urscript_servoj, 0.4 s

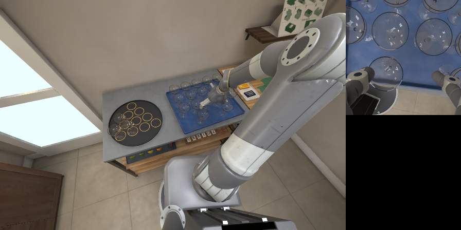R joints 48 22 31 124 -12 32 43, 527 -127 185, 22 9 -97, 38 -93 0, 100, tips 0 -62 176, 30 124 157, 0 61 178, -30 122 159. Torso joints 862. Camera 11 153 859, 55 -3 -84, -5 -100 0
servoj([0.8379, 0.3768, 0.5382, 2.1563, -0.2029, 0.5554, 0.7446])
rq_move(88)
set_thumb([0.000, -0.062, 0.176])
set_index([0.030, 0.124, 0.157])
set_middle([0.000, 0.061, 0.178])
set_ring([-0.030, 0.122, 0.159])
set_torso([0.862])

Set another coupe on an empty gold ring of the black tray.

servoj([0.9164, 0.4801, 0.4552, 2.0056, -0.2023, 0.5976, 0.6759])
rq_move(87)
set_thumb([0.000, -0.063, 0.176])
set_ring([-0.030, 0.125, 0.157])
